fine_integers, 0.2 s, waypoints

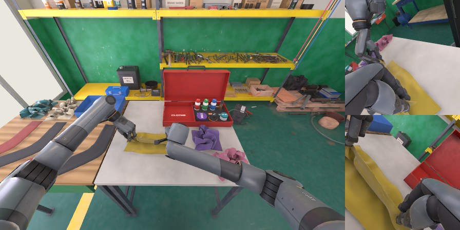R 558 15 883, 1 0 -100, 98 20 1, 0, tips 16 43 124, 24 52 125, 6 49 124, -14 43 57. L 575 240 888, 0 0 -100, 29 96 0, 0, tips 15 -40 125, 24 -52 125, 6 -52 125, -14 -43 56. Base. Head 0 42. Camera 134 1 1461, 74 0 -67, 0 -100 0
55760,1496,88326,19822,24324,111,0,1588,4344,12357,2387,5168,12531,560,4873,12402,-1358,4311,5653,57492,23987,88848,4550,31041,3,0,1516,-3950,12464,2387,-5169,12532,560,-5230,12514,-1354,-4255,5619,0,0,0,13,7341

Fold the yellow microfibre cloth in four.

53787,1283,85954,20242,24025,82,0,2273,7946,10374,2189,2990,11538,560,3313,11414,-1350,4319,5655,55417,24743,86172,5929,30795,16,0,2252,-7988,10332,2191,-2913,11442,560,-3346,11353,-1341,-4241,5637,-43,-1,-3,-7,7337
